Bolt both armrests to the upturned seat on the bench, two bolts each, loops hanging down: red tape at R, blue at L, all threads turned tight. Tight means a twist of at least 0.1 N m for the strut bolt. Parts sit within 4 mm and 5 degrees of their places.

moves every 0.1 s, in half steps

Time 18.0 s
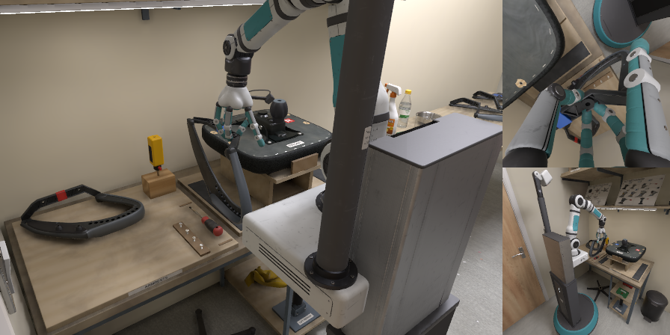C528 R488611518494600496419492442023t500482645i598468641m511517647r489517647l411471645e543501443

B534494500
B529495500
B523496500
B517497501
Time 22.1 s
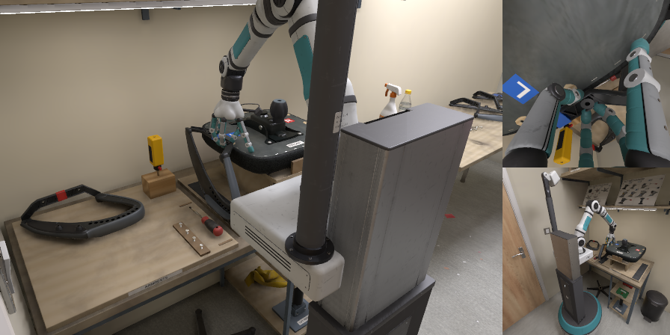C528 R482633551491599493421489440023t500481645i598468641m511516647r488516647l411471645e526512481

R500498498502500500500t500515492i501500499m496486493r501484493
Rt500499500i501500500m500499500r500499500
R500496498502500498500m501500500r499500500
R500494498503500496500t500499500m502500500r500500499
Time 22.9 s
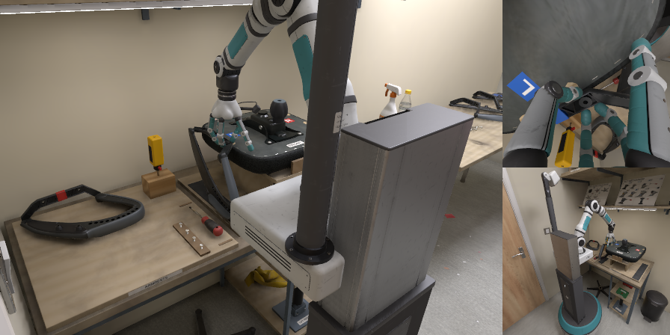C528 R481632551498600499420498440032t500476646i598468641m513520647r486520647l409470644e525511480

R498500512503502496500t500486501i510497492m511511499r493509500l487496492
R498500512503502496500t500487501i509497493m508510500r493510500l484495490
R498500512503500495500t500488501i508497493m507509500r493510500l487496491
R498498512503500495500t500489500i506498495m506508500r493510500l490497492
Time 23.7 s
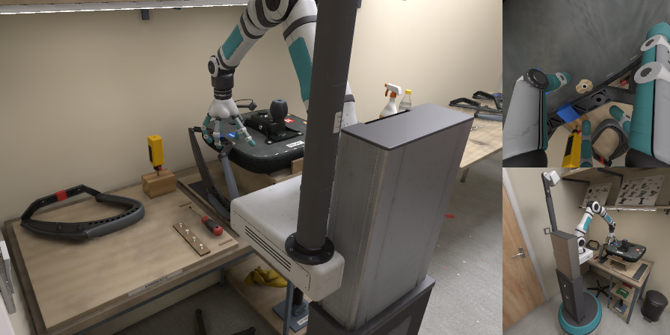C528 R480632557502600501419503441089t500446647i612464630m530542646r470542647l387463629e522514483

R498498512502500500500t500493500r495507500
R502498511t500497500m503504500
R509498514
R519500518
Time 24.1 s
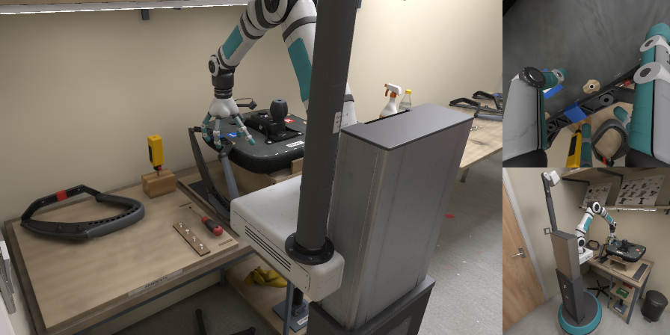C528 R480632560502600502419503441100t500441647i612464630m534547646r466547647l387463629e522515484

R524500521
R524498521
R519498516
R514498511
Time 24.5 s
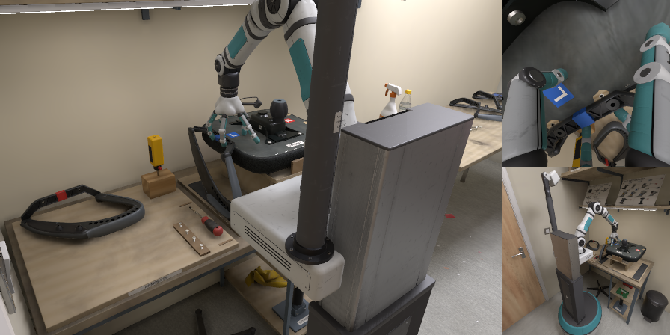C528 R484632564502600502419503441101t500441647i612464630m534547646r466547647l387463629e523516486

R509498506
Rr500499500
R504498501m499498500
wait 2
R500498498m499497500
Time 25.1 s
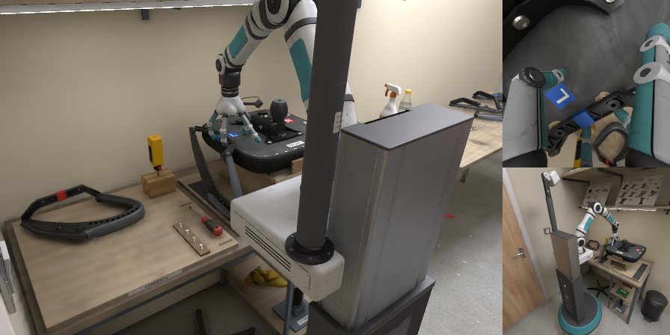C528 R485632565502600502419503441102t500442647i612464630m534548646r466548647l387463629e524516487

R501496496
hold
R504498501
R504498503
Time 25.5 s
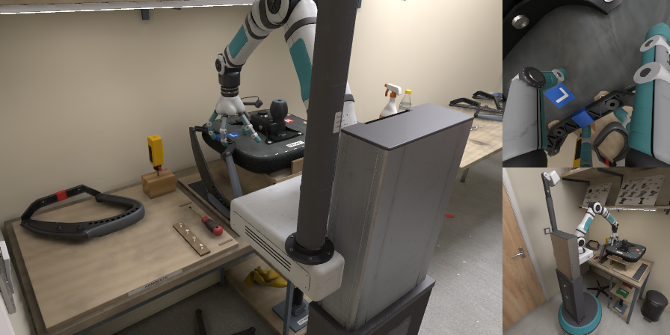C528 R485632565502600502419503441101t500442647i612464630m534547646r466547647l387463629e524516487

R505498505
hold
R505498503
R505498503
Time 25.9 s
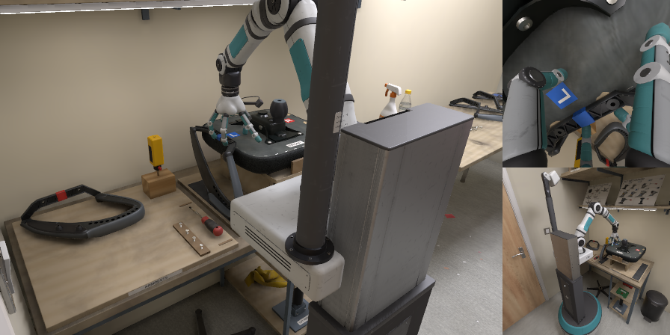C528 R485632566502600502419503441101t500442647i612464630m534547647r466547647l387463629e524516487

R505498503
R504498503
R504498503
R505498503
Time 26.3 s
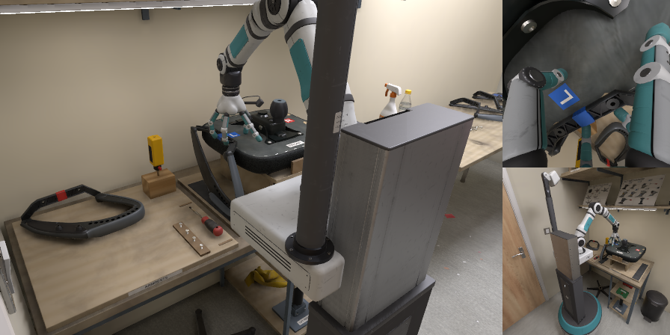C528 R486632566502600502419503441101t500442647i612464630m534547647r466547647l387463629e524516487

R505500503m500498501
R504500503
R504498503
R504498503
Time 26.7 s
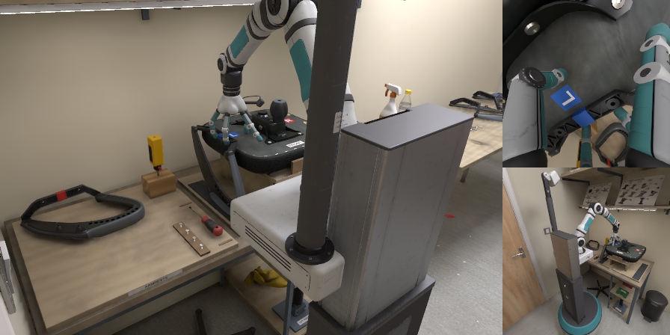C528 R486632567502600502419503441100t500442647i612464630m534546647r466547647l387463629e524517488

R504498503
Rm499499499
Rm499500499
R500496498
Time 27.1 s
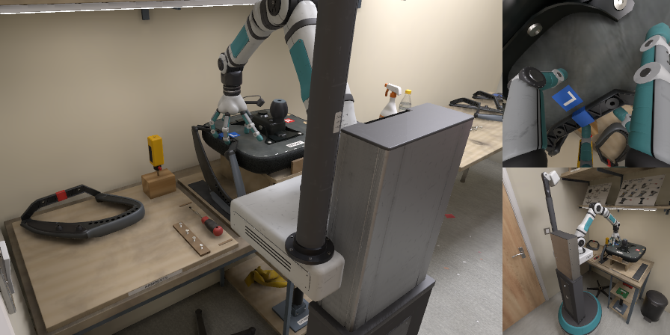C528 R487632568502600502419503441100t500442647i612464630m534545647r466547647l387463629e524517488

R499492496m500501500
R493476496
R486458497m501501500
R475442503
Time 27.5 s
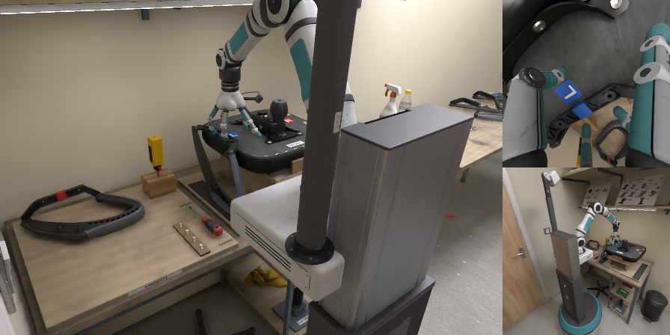C528 R485627567502600502419503441100t500442647i612464630m534546647r466547647l387463629e524516486

R465438509
R467452512
R476470507
R489486504
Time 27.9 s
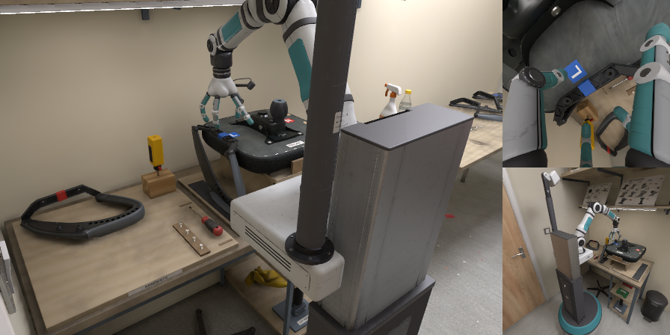C528 R478617570502600502419503441100t500442647i612464630m534547647r466547647l387463629e522516486

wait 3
R502498498
hold
hold
R494498478498502502500t500503500m498497500r502497500
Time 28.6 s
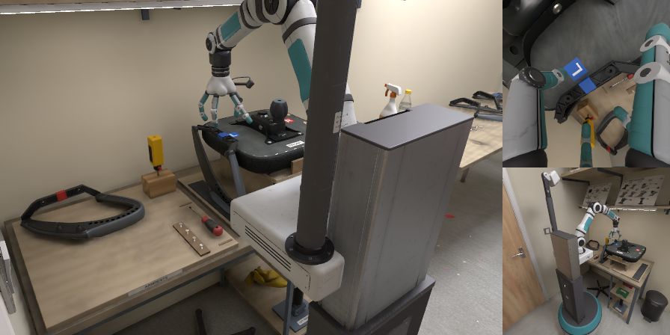C528 R477617570502600502419503441100t500442647i612464630m534547647r466547647l387463629e522516486

R483498454t500507500m496495500r504494500
R468498428498500502500t500510500m494492500r506492500
R453500409t500511500m493491500r507491500
R442502394500500502500t500512500m493490500r507490500
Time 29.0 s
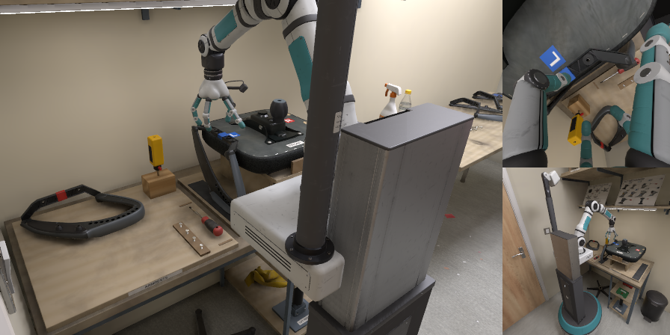C528 R470617556501600500419501442083t500451647i612464630m529540647r471540647l387463629e521512479

R433504386t500512500m493490500r507490500
R432512384498500502500t500512500m493490500r507490500
R433524388t500511500m493490500r507490500
R439550398t500511500m493490500r507490500
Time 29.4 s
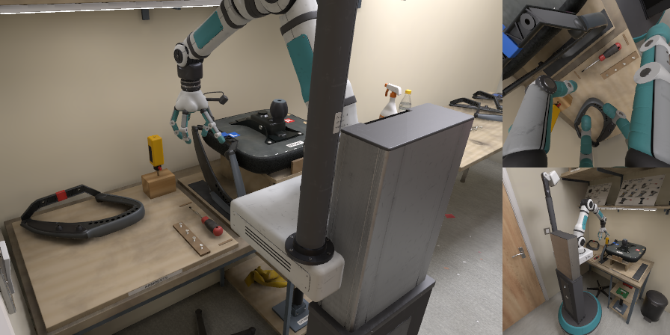C528 R456619534501600500419501442058t500464647i612464630m522530647r478530647l387463629e518509469

R449576410t500511500m493490500r507490500
R465604432t500511500m492490500r507490500
R481620453t500505499m498497499r502497499
R490630469t500510496i499500500m494493496r506492496l501501501
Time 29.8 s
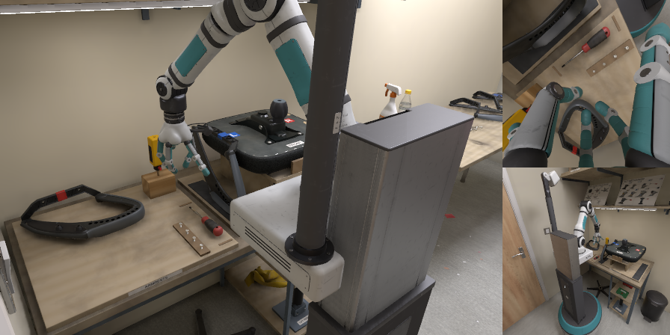C528 R446642516501600500419501442030t500478647i612464630m513518647r486519647l387463629e508514469

R494630478t500502500i501500499m499498500r502498500l500500499
R497616483t500503501m498497501r502497501l500500499
R500598488r501499502
R501574494t500510495i502499498m495493495r506492495l501500501
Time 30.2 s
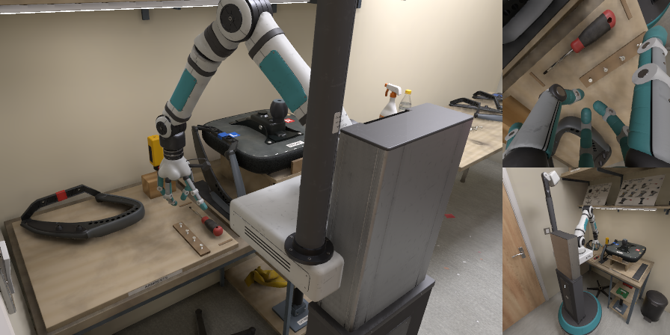C528 R444665512501600499419500442023t500481646i610464632m512516647r488516647l388464630e496525476

R503554496t500501500i503499497m499499500r501499500l499500500
R502536498l500500501
R502522498r498503502l499500500
R502510498
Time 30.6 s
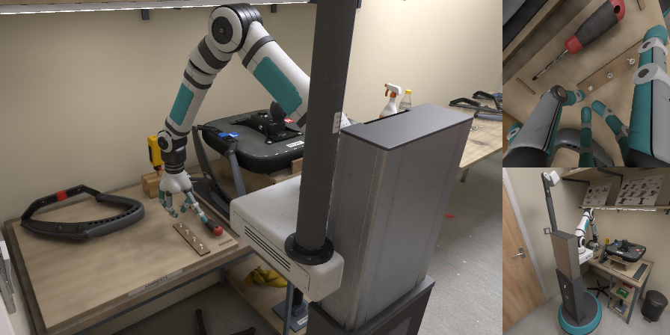C528 R444677511500600499419500442019t500483646i610464632m511514647r490514646l387463629e492531479

Ri503499497
hold
hold
Ri503499497
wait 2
R505506497
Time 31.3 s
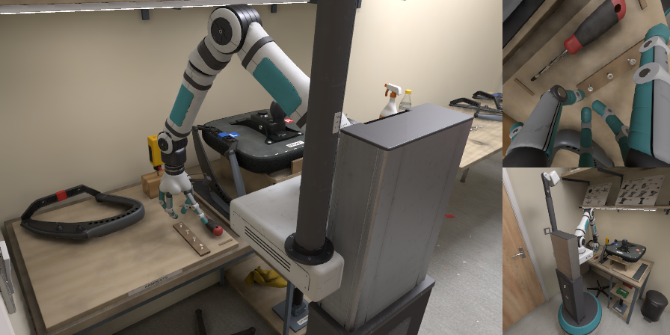C528 R444678511500600500419500442020t500482647i611464631m511515647r490514646l388464630e492531479

R508516491
R510526490502498500500
R510530490
R508528491
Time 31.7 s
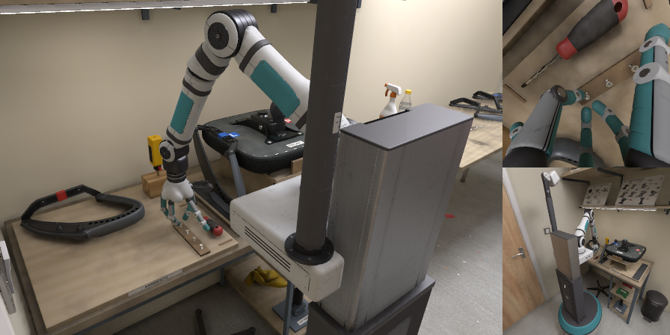C528 R446684509500600500419500441020t500482647i611464631m511515647r490514646l389464631e490534479

R503520496500500502500
R502512498
R504508501
hold
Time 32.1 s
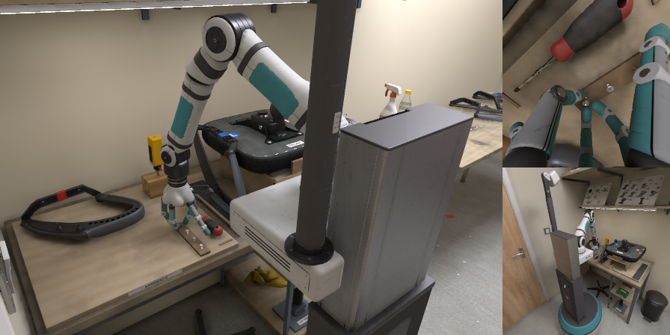C528 R446687509500600500419500441020t500482647i611464631m511515647r490514646l389464631e488536480

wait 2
Rt500502500i502499498m499498500r501499500
R502498498t500505500m497496500r503496500
hold
Rt500504500i501500499m497496500r503496500
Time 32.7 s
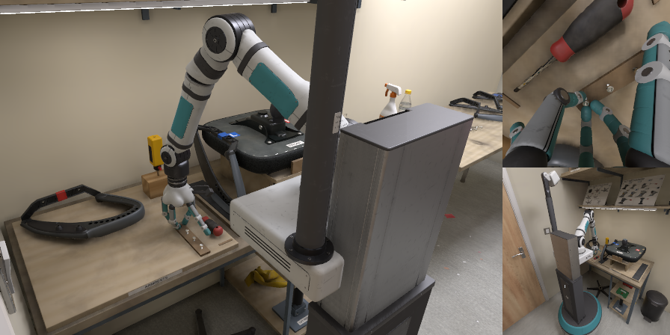C528 R446687509500600500419500441012t500487647i613463629m509512647r492511647l389464631e488536480

Rt500503498i499500501m497497498r502497498l500500499
Rt500501500i500501500m499499500r501499500l499499499
Rt500502499m498498499r501498499
Rt500504498i498501502m498497498r502497498l501500500
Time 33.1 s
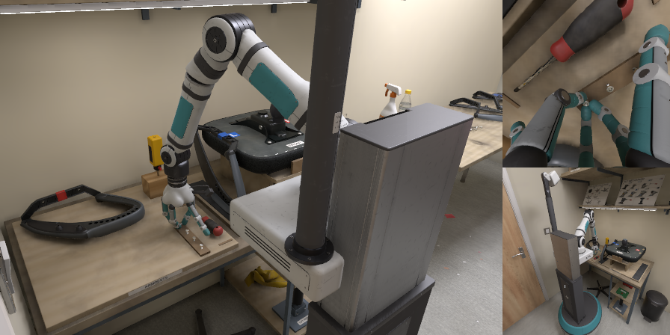C528 R446687509500600500419500441009t500488646i610465632m507510647r492510647l389463631e488536480

Ri497501503l503501503
Ri496501503l505502504
Ri496501503r502498499l506502505
Rl506502505
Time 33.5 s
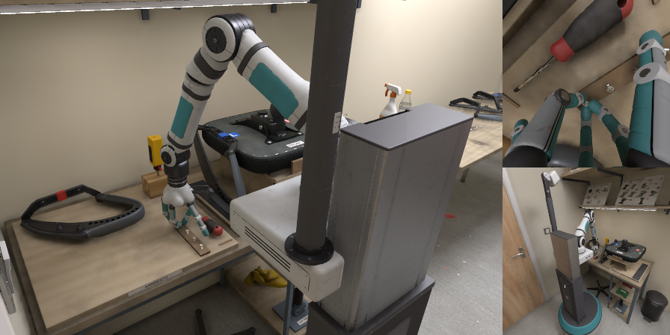C528 R446687509500600500419500441008t500489646i606466635m507509646r493510646l394465635e488536480

Ri495501503l506502504
Ri495501503
R502492500i495501503m498498499r503497498l502501501
R502486500i495502503l503501502
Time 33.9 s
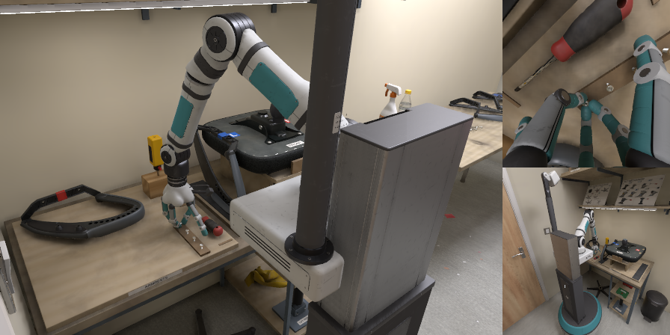C528 R446686509500600500419500441008t500489646i601467639m507510646r493510646l399467639e488536480

R502474498
R502462498
R504440501
R504416501
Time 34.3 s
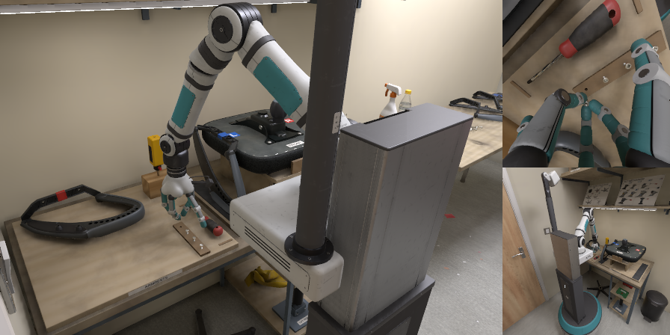C528 R446676509499600500419500441008t500489646i598469640m507510646r493510646l402468640e492530478

R506394501
R507378504
R511372508
R513374515
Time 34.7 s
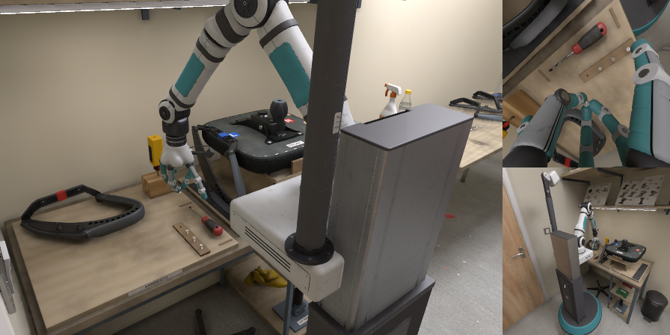C528 R447650510499600500419500441008t500489646i597469640m507510646r493510646l402468641e504516470

R525380528
R536388544
R549402561
R558418575
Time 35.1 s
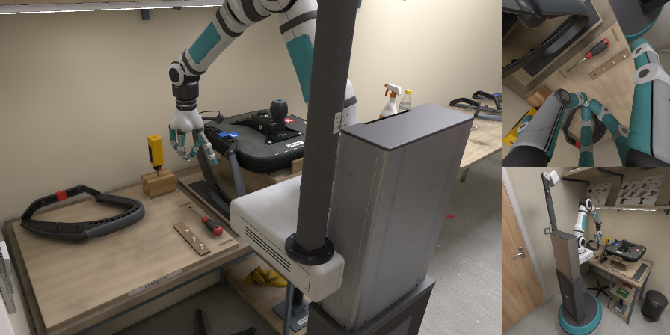C528 R456627521499600500419499441008t500489646i597469640m507510646r493510646l402468641e518507465

R566436587
R571452594
R574470599
R574484597
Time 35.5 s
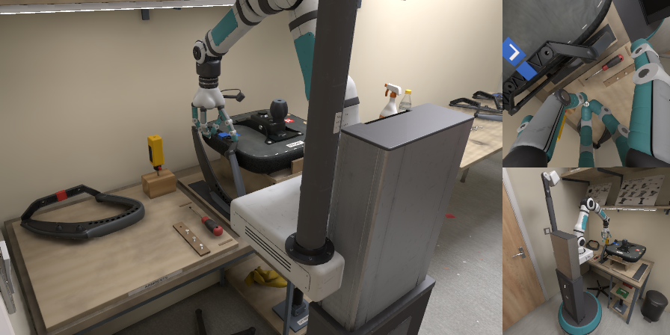C528 R469618539499600500419499441008t500489646i597469640m507510646r493510646l402468641e525507469

R566498587
R556506575
R544510556
R534508542
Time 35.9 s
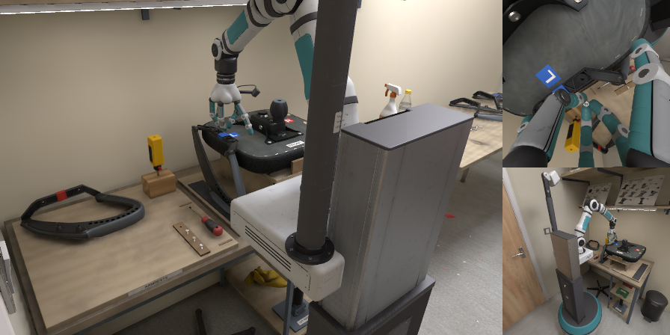C528 R481619556499600500419499441008t500489646i597469640m507510646r493510646l402468641e527510477

R523506527
R515504515
R507502507
hold
